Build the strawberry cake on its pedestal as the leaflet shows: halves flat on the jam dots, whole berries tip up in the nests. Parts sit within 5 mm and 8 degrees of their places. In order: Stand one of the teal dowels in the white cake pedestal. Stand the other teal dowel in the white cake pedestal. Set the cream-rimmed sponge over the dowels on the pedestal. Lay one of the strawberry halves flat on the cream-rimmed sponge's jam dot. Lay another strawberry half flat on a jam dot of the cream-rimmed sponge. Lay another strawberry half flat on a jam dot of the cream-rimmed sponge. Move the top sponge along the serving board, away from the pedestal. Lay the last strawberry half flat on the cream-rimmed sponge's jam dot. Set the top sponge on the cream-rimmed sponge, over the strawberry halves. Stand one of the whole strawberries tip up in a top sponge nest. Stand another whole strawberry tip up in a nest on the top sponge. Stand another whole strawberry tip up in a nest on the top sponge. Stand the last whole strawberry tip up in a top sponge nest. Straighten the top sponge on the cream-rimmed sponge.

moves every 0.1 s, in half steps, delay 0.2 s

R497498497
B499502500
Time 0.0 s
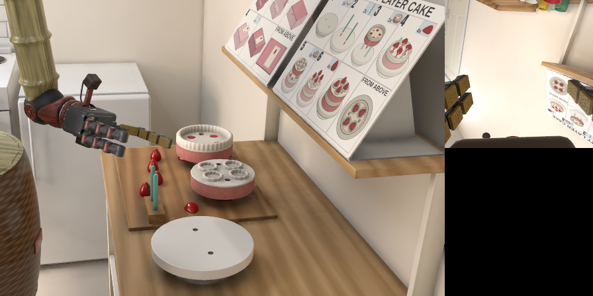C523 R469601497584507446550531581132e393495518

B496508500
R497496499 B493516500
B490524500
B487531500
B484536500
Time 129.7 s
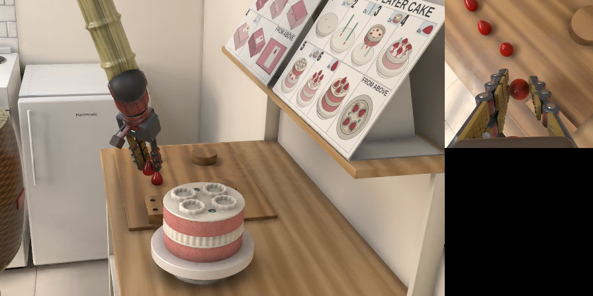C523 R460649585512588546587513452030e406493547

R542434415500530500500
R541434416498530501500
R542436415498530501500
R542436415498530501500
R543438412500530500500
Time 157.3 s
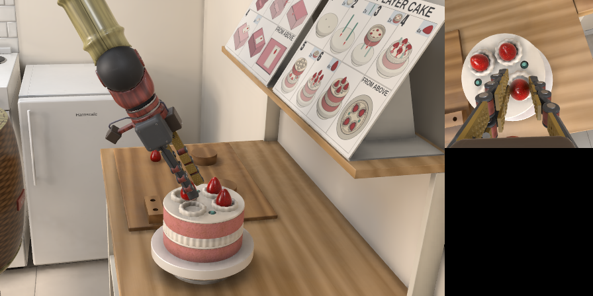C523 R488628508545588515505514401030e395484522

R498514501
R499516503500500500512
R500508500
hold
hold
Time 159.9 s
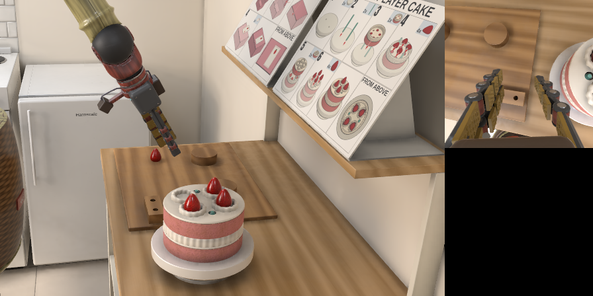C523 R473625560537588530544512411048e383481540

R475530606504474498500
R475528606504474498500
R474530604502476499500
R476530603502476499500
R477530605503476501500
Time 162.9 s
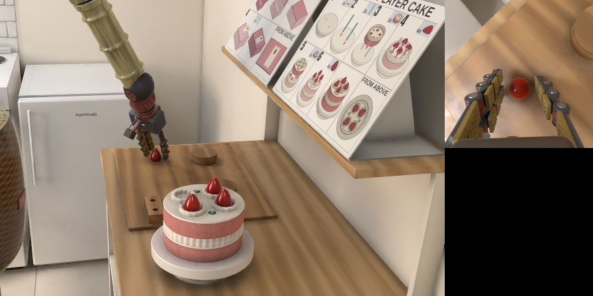C523 R457671652512587548588514454048e401524582

hold
hold
hold
hold
hold
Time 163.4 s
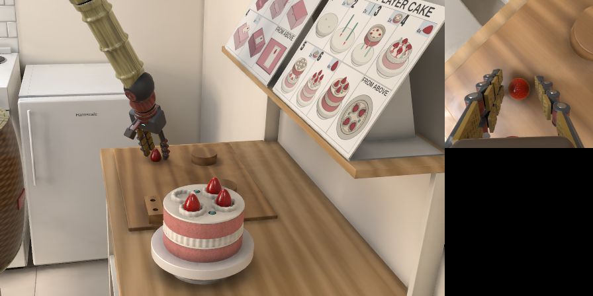C523 R457671652512587548588513454048e401524582

hold
hold
hold
R497496497500500500497
hold
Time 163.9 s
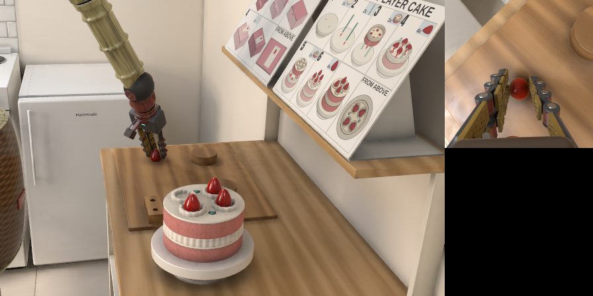C523 R457671652512587548588513454030e401524582

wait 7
R498494496
hold
hold
hold
R497478497
R498456494
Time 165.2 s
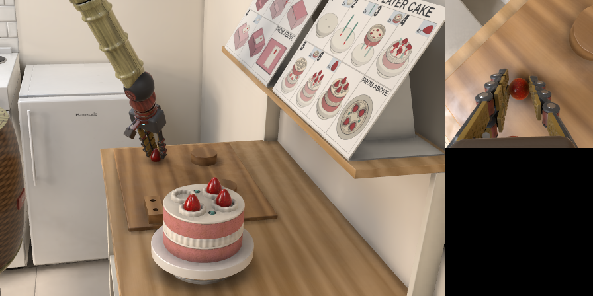C523 R457670652512587548588514454030e401524581

R499428483499502498500
R499416466500504500500
R504422438500508500500
R510440409500512500500
R511452398499514503500
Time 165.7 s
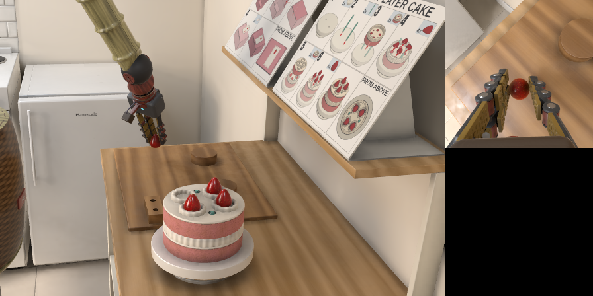C523 R457655647513587548587513452030e397513577

R514456394499516503500
R514458394498516501500
R512460395498518501500
R512458395498518501500
R513458392498518501500
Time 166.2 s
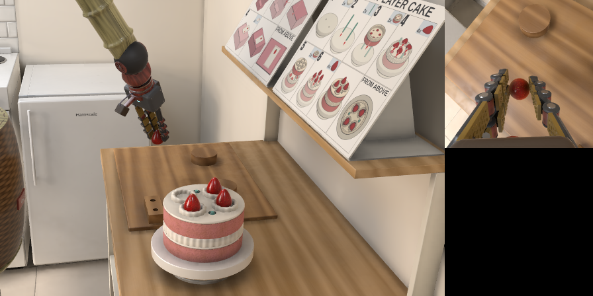C523 R461643620520587546579513441030e391500562

R515458392498520501500
R513458392498522501500
R513458392498522501500
R513458392498522501500
R513458392498522501500
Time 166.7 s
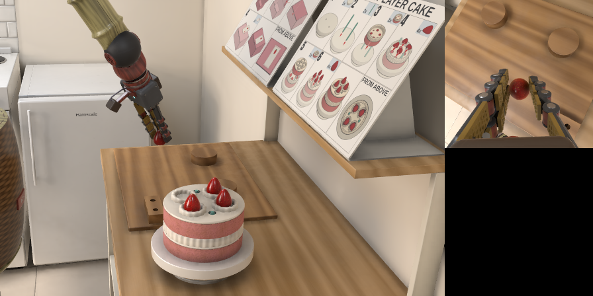C523 R466632593527587541567514427030e383491550

R514458394498522501500
R513460392498522501500
R515460392498522501500
R514466390498524501500
R514474388498524501500
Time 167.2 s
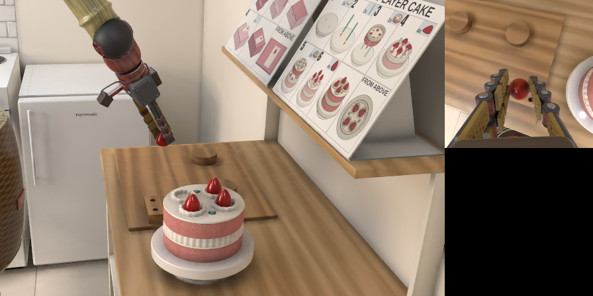C523 R470621565535587535552514415030e376483541

R513484386498524501500
R515490385498524501500
R513498386498524501500
R513500392497524499500
R509502414497520499500
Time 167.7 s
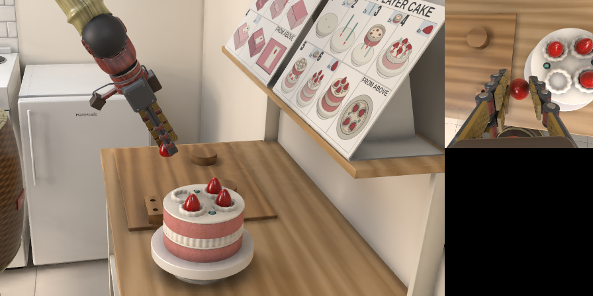C523 R475616535541587527532514406030e375480534

R507500439498514501500
R502498469
R498498490
hold
hold
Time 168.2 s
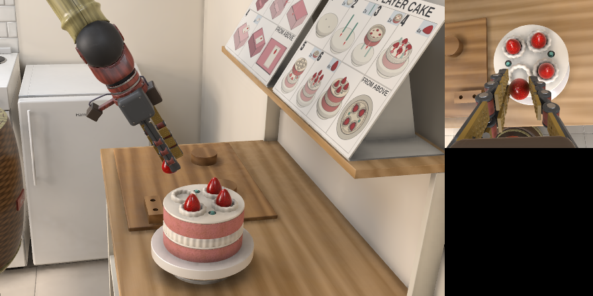C523 R477617519544587522521514403030e378481529

hold
hold
R498498501
R499498503
hold
hold
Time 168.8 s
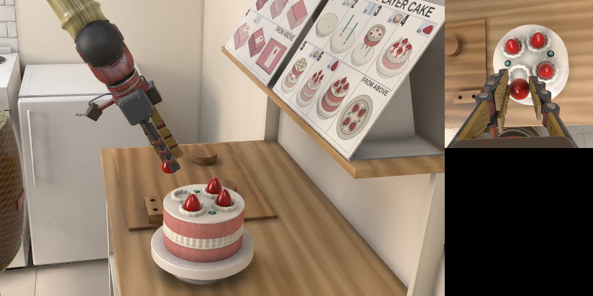C523 R477617519544587521521513403030e378481529

hold
R504512505
R512528508
R522542510
R525544513501500497500
R518538512
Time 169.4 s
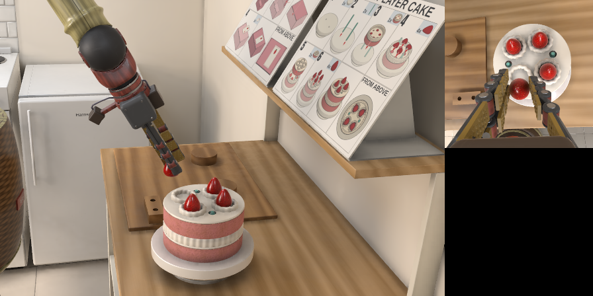C523 R479620520544587521521513403030e381483529

R508528508
R502520504
R501518502
R501516502
R500514500500500500512
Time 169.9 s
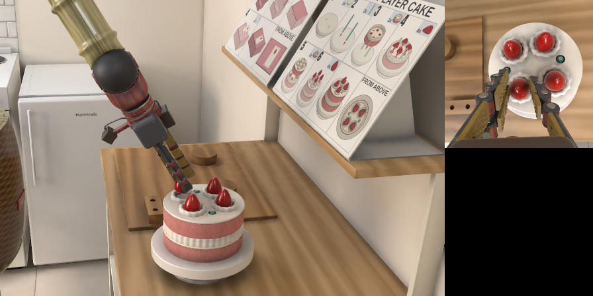C523 R483631523544587521521513403030e387491528

R498508501
hold
hold
hold
hold
